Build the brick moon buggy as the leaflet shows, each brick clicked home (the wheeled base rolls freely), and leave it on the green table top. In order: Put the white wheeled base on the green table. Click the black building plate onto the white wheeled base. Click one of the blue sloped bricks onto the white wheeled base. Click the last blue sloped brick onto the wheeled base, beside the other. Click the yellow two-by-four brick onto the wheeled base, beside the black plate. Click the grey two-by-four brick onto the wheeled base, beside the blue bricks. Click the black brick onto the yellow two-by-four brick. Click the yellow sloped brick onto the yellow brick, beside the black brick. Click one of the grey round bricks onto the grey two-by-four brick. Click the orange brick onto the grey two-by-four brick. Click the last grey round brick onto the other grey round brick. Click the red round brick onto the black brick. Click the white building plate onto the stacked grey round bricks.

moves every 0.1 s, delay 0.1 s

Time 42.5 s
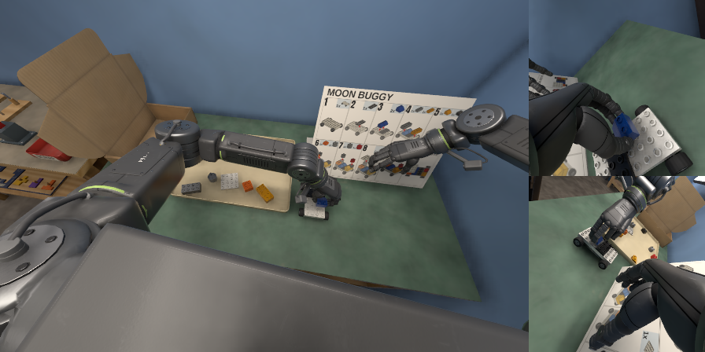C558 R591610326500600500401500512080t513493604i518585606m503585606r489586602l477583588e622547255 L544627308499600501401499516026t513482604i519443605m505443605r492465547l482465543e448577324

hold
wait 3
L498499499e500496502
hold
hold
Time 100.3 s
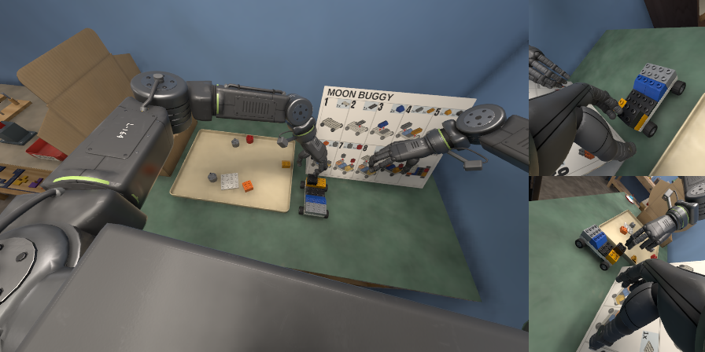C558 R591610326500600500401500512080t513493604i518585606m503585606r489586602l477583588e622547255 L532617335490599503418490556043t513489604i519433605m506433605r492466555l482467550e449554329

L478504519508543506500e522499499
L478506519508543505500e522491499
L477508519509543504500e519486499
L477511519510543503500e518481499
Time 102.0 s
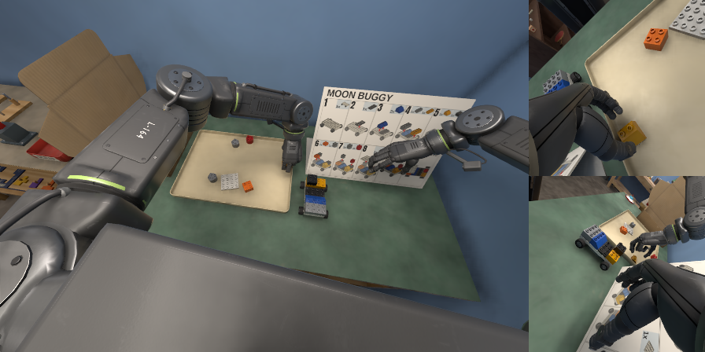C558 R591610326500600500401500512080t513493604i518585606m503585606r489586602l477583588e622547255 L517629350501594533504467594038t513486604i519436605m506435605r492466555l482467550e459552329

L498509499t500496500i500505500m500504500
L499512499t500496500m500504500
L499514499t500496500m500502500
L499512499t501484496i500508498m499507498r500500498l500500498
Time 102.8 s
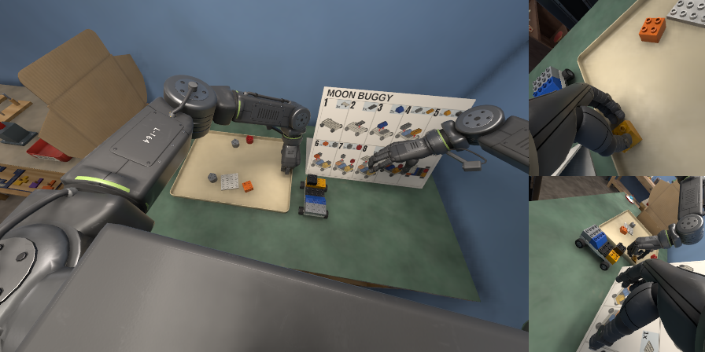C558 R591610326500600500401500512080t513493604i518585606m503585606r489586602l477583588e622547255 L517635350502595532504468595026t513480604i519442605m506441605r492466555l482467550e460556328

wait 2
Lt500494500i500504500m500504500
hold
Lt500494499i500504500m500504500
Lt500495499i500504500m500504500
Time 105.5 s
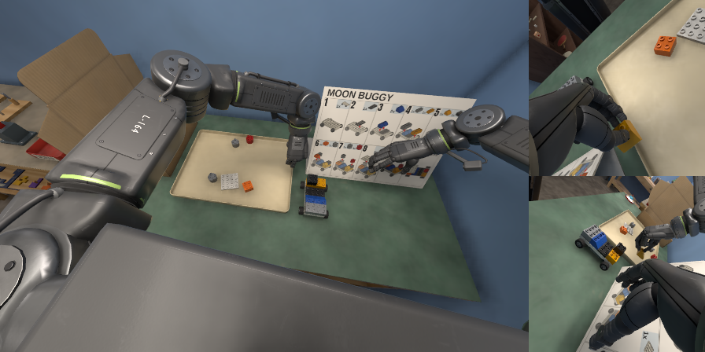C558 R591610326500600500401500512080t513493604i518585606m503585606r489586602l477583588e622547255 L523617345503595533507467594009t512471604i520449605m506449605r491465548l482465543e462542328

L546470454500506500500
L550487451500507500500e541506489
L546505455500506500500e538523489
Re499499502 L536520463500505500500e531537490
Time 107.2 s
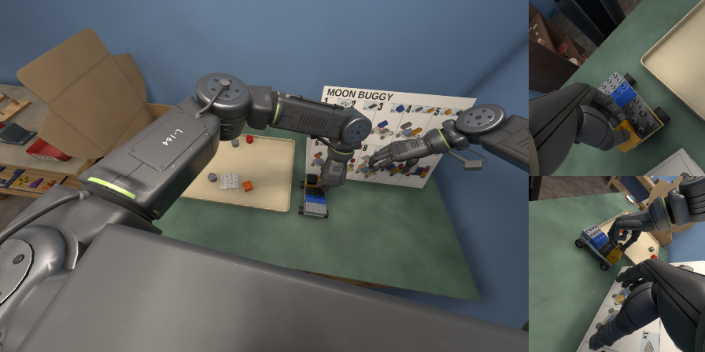C558 R591609326500600500401500512080t513493604i518585606m503585606r489586602l477583588e622547255 L544621324505595531517468593010t513471604i520449605m506449605r491464547l482465543e478552323

L499504499
hold
hold
hold
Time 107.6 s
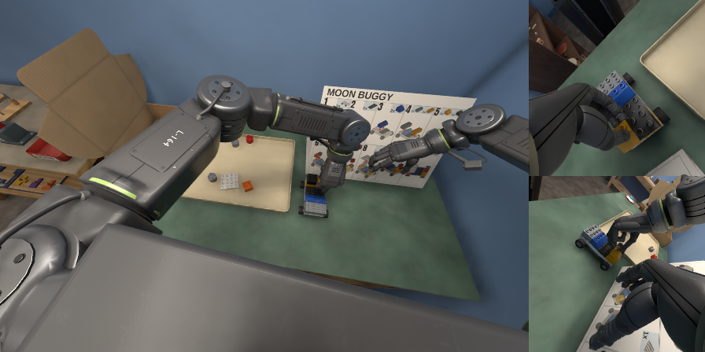C558 R591609326500600500401500512080t513493604i518585606m503585606r489586602l477583588e622547255 L544622324505595531517468593009t513471604i520449605m506449605r491464547l482465543e478553323

hold
L499505500499500501500
L499510500498501502500
L499514500
L499517500t501493498i499504499m500503499
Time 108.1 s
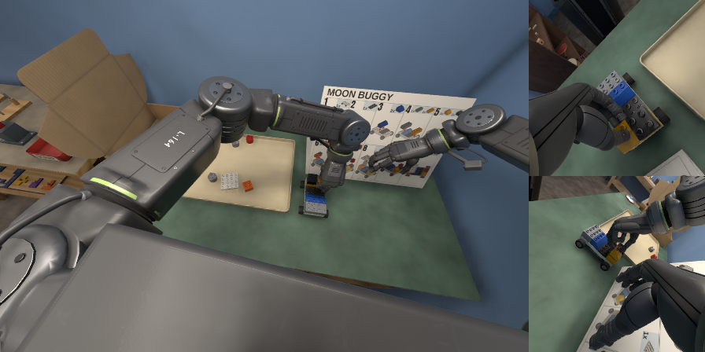C558 R591609326500600500401500512080t513493604i518585606m503585606r489586602l477583588e622547256 L544623325505595530518469594009t513471604i520449605m506450605r491464547l482465543e479554323

Li499503499r500501501l500500501
hold
L498505501t500489498r500501502l501501502
L498497501
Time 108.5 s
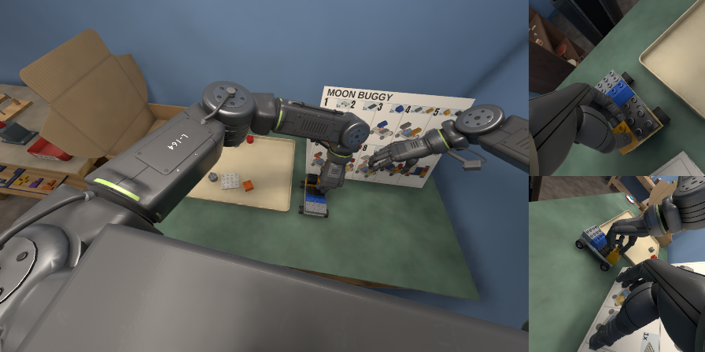C558 R592610327500600500401500512080t513493604i518585606m503585606r489586602l477583588e622547257 L545624325504595531518469593013t513476605i519451605m506451604r491465548l482465544e480555323

L498496501
hold
L498498499
Lt500492498i500505499m499504498r500500501
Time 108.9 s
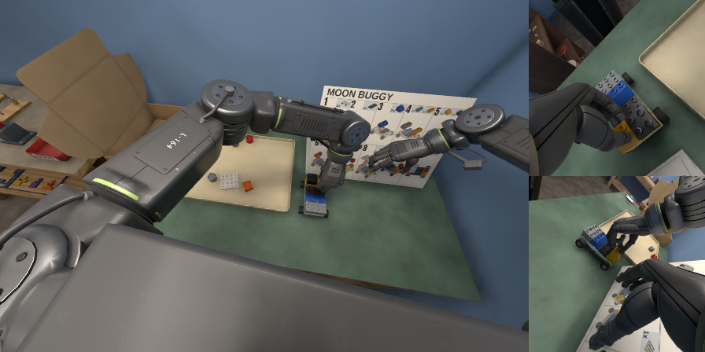C558 R591609326500600500401500512080t513493604i518585606m503585606r489586602l477583588e622547255 L544623324504595530518470594012t513474605i520449605m506449605r491465549l482466545e479555322

hold
hold
L499499500t500494498i499503499m500503499
L499498499t500498500i500501500m500501500
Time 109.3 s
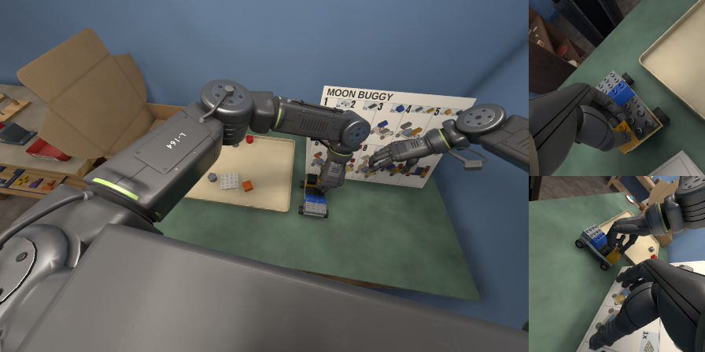C558 R591609326500600500401500512080t513493604i518585606m503585606r489586602l477583588e622547255 L544623324504595530518470594012t513474605i520449605m505450605r492465550l482466545e479555323

L499498499t500501500i500499500m500499500
Lt500501500i500498500m500498500
Lt500502500i500498500m500497500
Lt500502500i500497500m500497500
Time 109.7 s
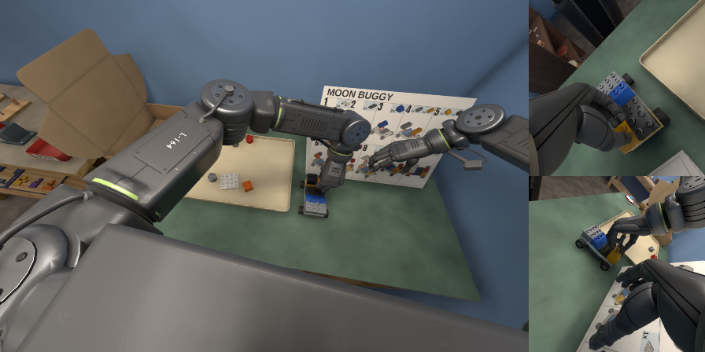C558 R591609326500600500401500512080t513493604i518585606m503585606r489586602l477583588e622547255 L544623324504595530518470594015t513475605i520448606m505448605r492465550l482466545e479555323

Lt500506500i500494500m500494500r500500501l500500501
Lt500510499i500489500m500489500r500501503l500501503
L498497499t500514499i500485500m500485500r500502503l500501503
L498493499t500515499i500484499m500484500r500501503l500501503e500493500
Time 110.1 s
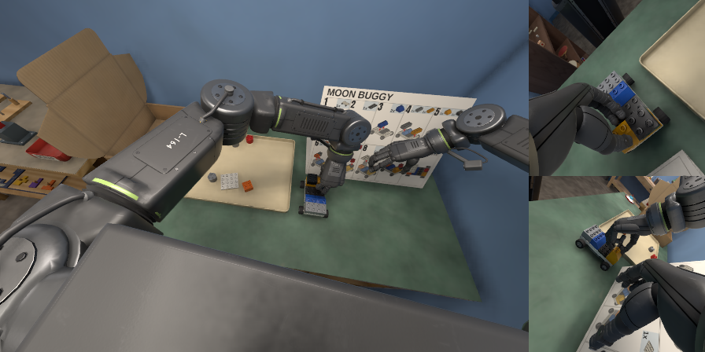C558 R591609326500600500401500512080t513493604i518585606m503585606r489586602l477583588e622547255 L544623324504595530518470594031t513483605i520439606m505439605r492466552l482467547e479554323

L498485499t500511500i500489500e501487501
L497480500499499500500e499481501
L485480501498497500500r500500501
L471485503497494500500e474481512
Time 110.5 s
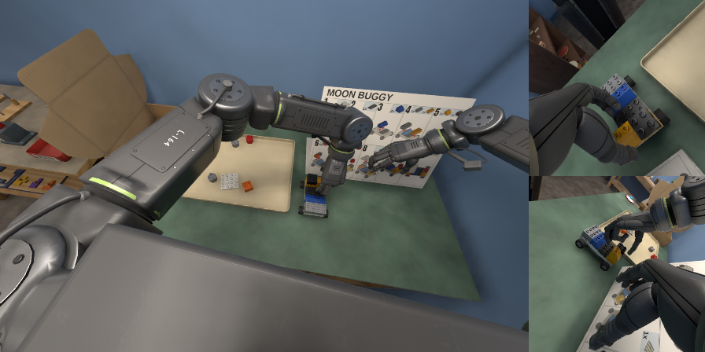C558 R591610326500600500401500512080t513493604i518585606m503585606r489586602l477583588e622547255 L544619324504596529518471594058t513496605i520425606m505426605r492467554l482468549e478550323

Re500503501 L451493506496490500500e457475515
L436498509494487500500e445476516
L426501510493484500500l500500501e434481514
L422504510492484500500e428491510
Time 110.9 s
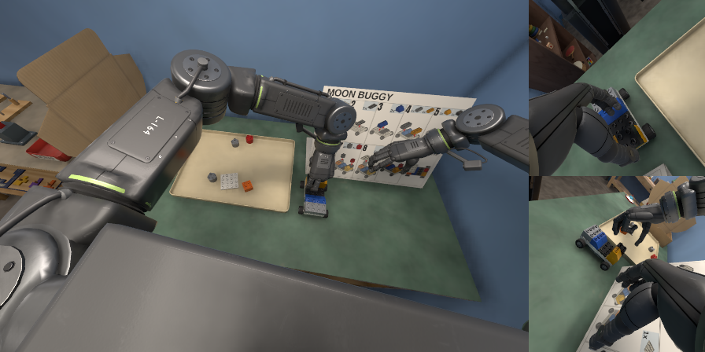C558 R591609326500600500401500512080t513493604i518585606m503585606r489586602l477583588e622547255 L529616327501597525508475596058t513496605i520425606m505426605r492467555l482468549e462542328

L420506509493483500500e425499505
L420508509492484500500e424503499
L420509509493483500500e424505493
L420510510492484499500e428507488
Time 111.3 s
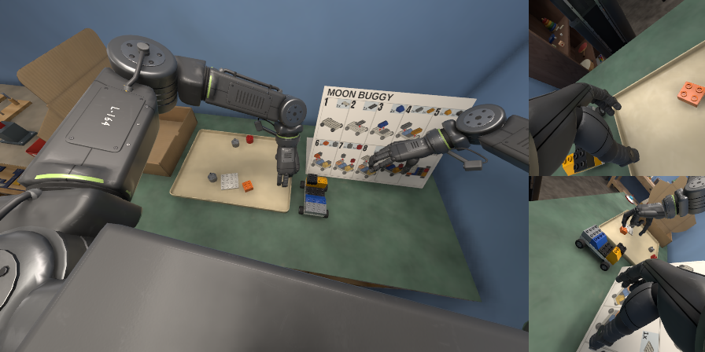C558 R591609326500600500401500512080t513493604i518585606m503585606r489586602l477583588e622547255 L505618330498598518490482598058t513496605i520425606m505426605r492467555l482468550e437542329

L421511510493484499500e431507483
L421512510493484499500e434507478
L421513510493484498500e439509475
L423514509493484498500
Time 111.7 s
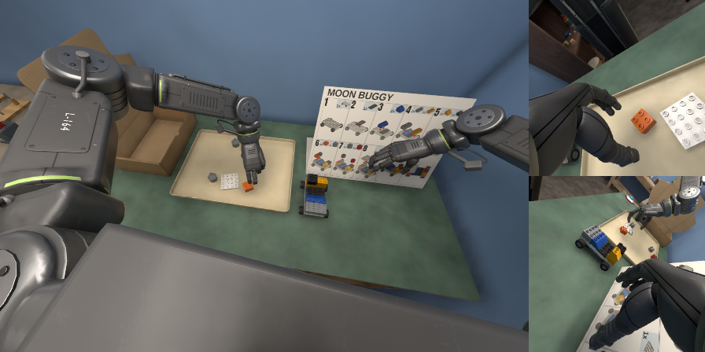C558 R592609326500600500401500512080t513493604i518585606m503585606r489586602l477583588e622547255 L480622333497600510473490596058t513496605i520425606m505426605r492467555l482468550e416544323

L429514508494485498500
L438514507495487498500
L451513505496490499500
L463512504497493499500
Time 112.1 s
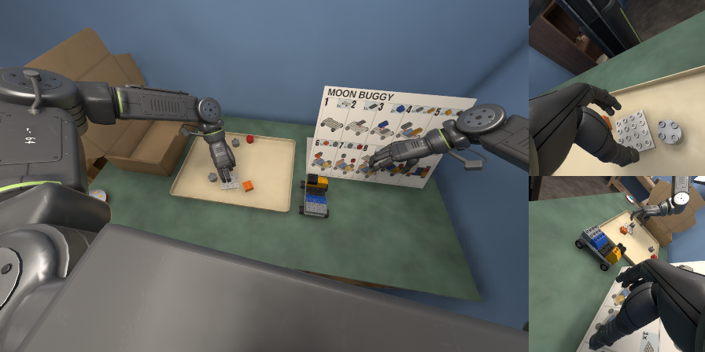C558 R592609326500600500401500512080t513493604i518585606m503585606r489586602l477583588e622547255 L459626336499600502457498590058t513496605i520425606m505426605r492467555l482468550e401547314

L476510502
L486507501499497500500
hold
hold
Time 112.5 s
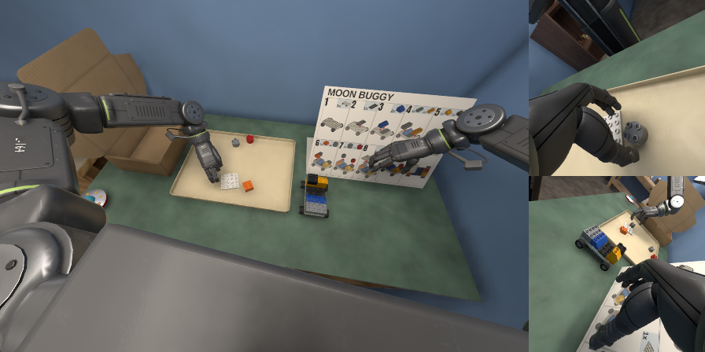C558 R592609326500600500401500512080t513493604i518585606m503585606r489586602l477583588e622547255 L451629337500600500453500588058t513496605i520425606m505426605r492467555l482468550e399549312

hold
L500500499
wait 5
L501500499
hold
hold
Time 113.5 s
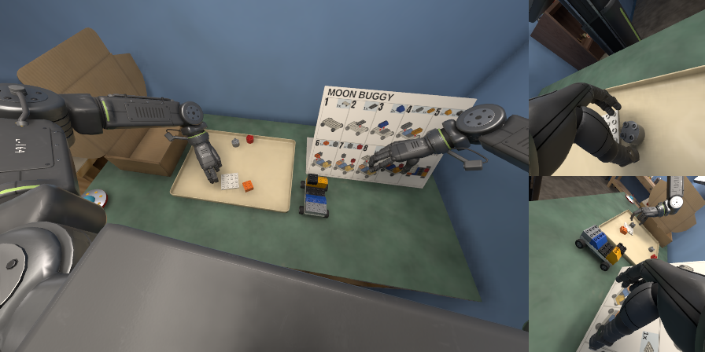C558 R592609326500600500401500512080t513493604i518585606m503585606r489586602l477583588e622547255 L451630337500600500452500588058t513496605i520425606m505426605r492467555l482468550e399549312

hold
hold
L499504499t500495500i500503500m500505500e504499503
L499509499
L499513499i500503500m500505500
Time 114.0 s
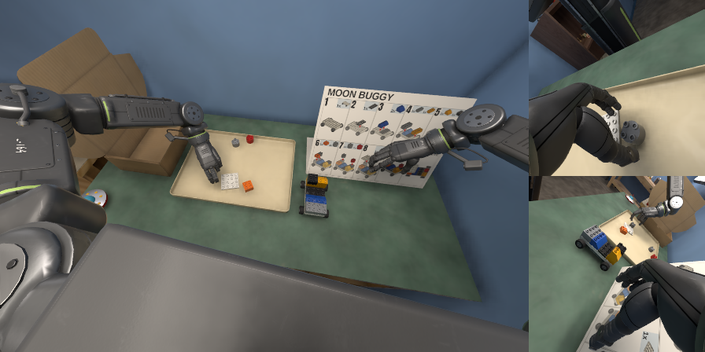C558 R592610326500600500401500512080t513493604i518585606m503585606r489586602l477583588e622547255 L451631337500600500452500588054t513494605i520427606m505428605r492467555l482468550e399550313

L499515498t500496500i500504500m500505500
L500512499t500496500i500504500m500505500
L500509499t500496500i500504500m500505500
Lt500496500i500504500m500505500
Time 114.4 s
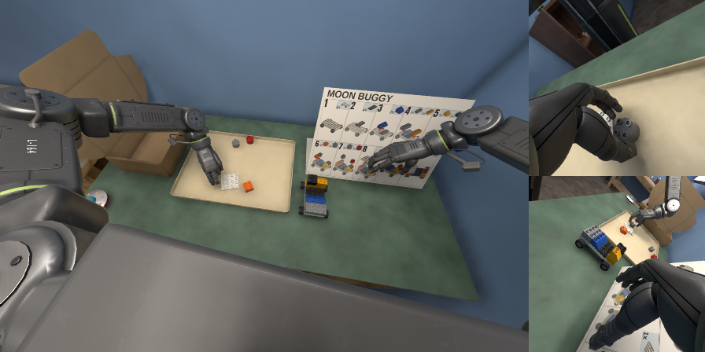C558 R592610326500600500401500512080t513493604i518585606m503585606r489586602l477583588e622547255 L450636337500600500452500588044t513489605i520431606m505434605r492467555l482468550e401552313

Lt500496500i500505500m500505500
Lt500496500i500505500m500505500
Lt500496500i500506500m500505500
Lt500496500i500506500m500505500
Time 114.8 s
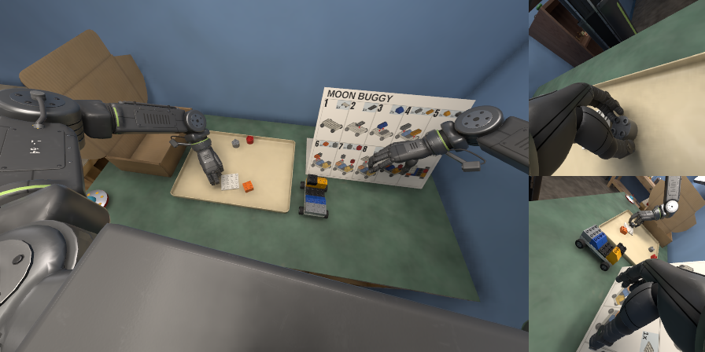C558 R592610326500600500401500512080t513493604i518585606m503585606r489586602l477583588e622547255 L451637337500600500452500588033t513485605i520437606m505440605r492467555l482468550e401552314

Lt500495500i500506500m500505500
Lt499500500i500507500m500500499
Li500507500m500499500
Lt500492499i499503499m500504499
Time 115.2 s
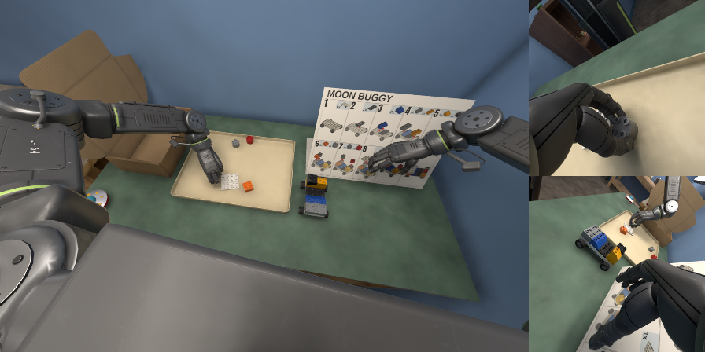C558 R592610326500600500401500512080t513493604i518585606m503585606r489586602l477583588e622547255 L451637337500600500452500588028t512484605i520443606m505443605r492467555l482468550e401552314

Lt502480495i498506497m500509497r500499498l501499498
Lt503480495r500500497
Lt503480495i499509497m500508497
L500498499t502480494i499511497m499510496r500500498l501500498
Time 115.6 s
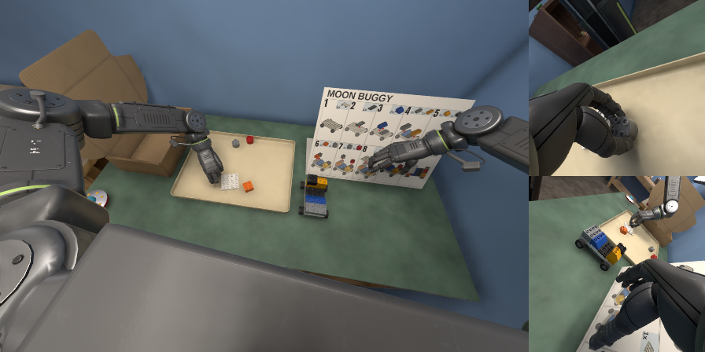C558 R592610326500600500401500512080t513493604i518585606m503585606r489586602l477583588e622547255 L451637337500600500452500588025t513481604i520443605m505444605r492466553l482467548e401552314

L501492498r500500498
L505484497t502479494r500500498l500500498
L516475493r500500498l500500498
L529469488501499500500t502478494i498512497r500500498
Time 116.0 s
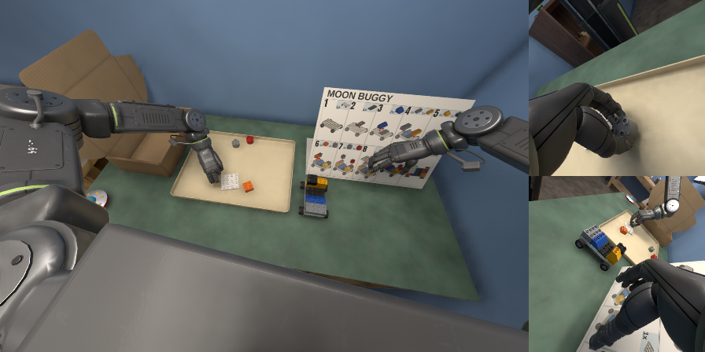C558 R592610326500600500401500512080t513493604i518585606m503585606r489586602l477583588e622547255 L452634337500600500452500588025t513481604i520443605m505444605r492467551l482467546e400551313

L547467481500498500500m500510496r500500498l500500498e509485508
L561469475500497500500t502477493m500511496r500499498e519487514
L572473471500496499500t502475492i498513496m500512496l500499498e530489520
L577478469500496499500t502473491i498514495m500513495e536492523
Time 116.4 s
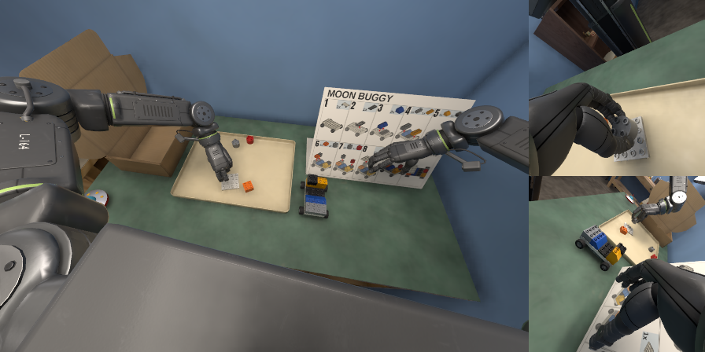C558 R592610326500600500401500512080t513493604i518585606m503585606r489586602l477583588e622547256 L466624331499600501450499587025t513481604i520443606m505444605r492466548l482467544e404546317

L579483468500496499500r500499499e544493525
L580488467500496499500l500499499e553495526
L581491467500496499500m500512495e559496525
L581494467500496499500e564499522
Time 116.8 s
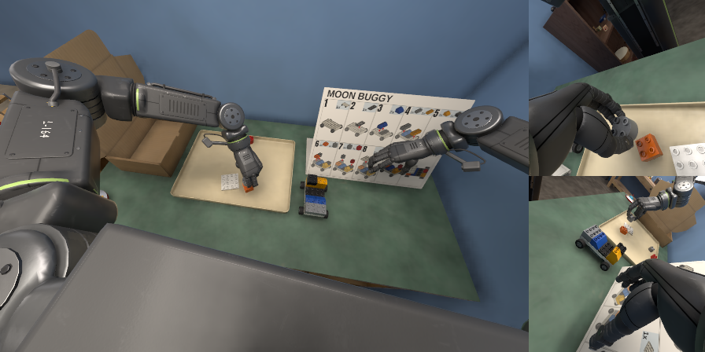C558 R592610326500600500401500512080t513493604i518585606m503585606r489586602l477583588e622547255 L491619322499600501447499585024t513481605i520444605m505445605r492465547l482465543e420544325

L581497467499496499500r499499500e569501519
Re499501502 L580500467499496499500e572503513
L574502470500496499500e569505509
Re500503501 L565506473e562508504
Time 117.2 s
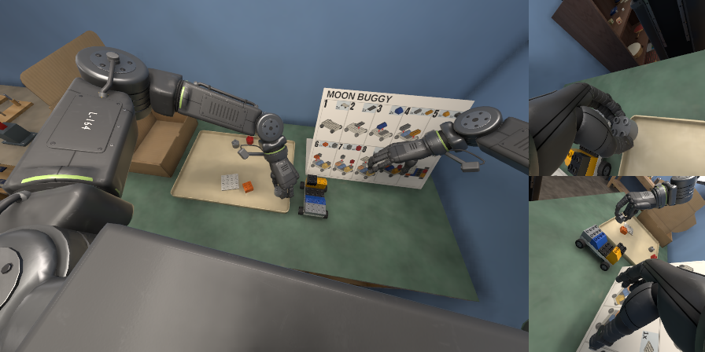C558 R592611326500600500401500512080t513493604i518585606m503585606r489586602l477583588e622547256 L516619312499600500444499583024t513481605i520444605m505445605r491464547l482465543e441545330

L552507478500497498500e550507500
L539509484
L525508490
L514507494
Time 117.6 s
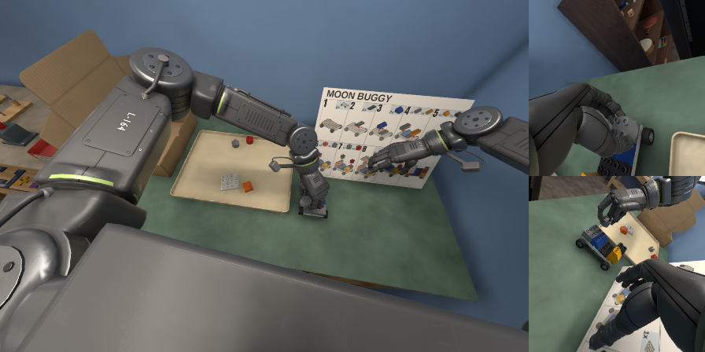C558 R591611326500600500401500512080t513493604i518585606m503585606r489586602l477583588e622547255 L532621305499600500441499581024t513481605i520444605m505445605r491464547l482465543e455546330

L506505496
hold
hold
hold
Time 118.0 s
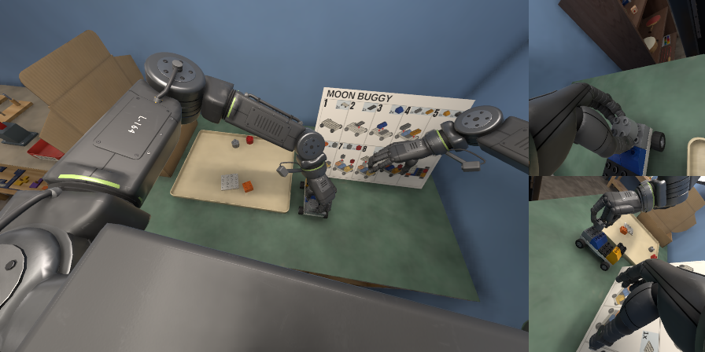C558 R591611326500600500401500512080t513493604i518585606m503585606r489586602l477583588e622547255 L535622304500600500441500581024t513481605i520444605m505445605r491464547l482465543e457547329

hold
hold
hold
L498499500
L497499500
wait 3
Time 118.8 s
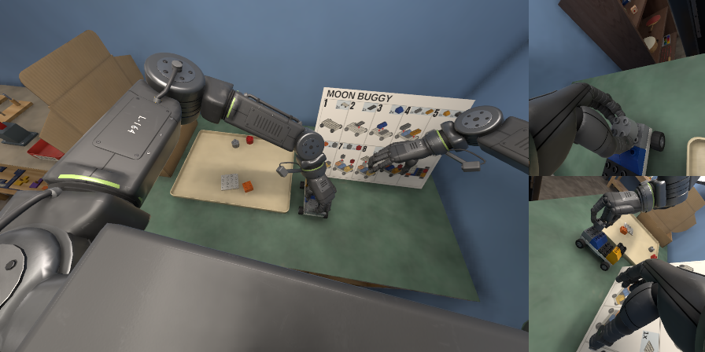C558 R591611326500600500401500512080t513493604i518585606m503585606r489586602l477583588e622547255 L535622304500600500441500581024t513481605i520444605m505445605r491464547l482465543e456547329

hold
L499502499501500499500
L499504499502501499500
L499504499
L499503499
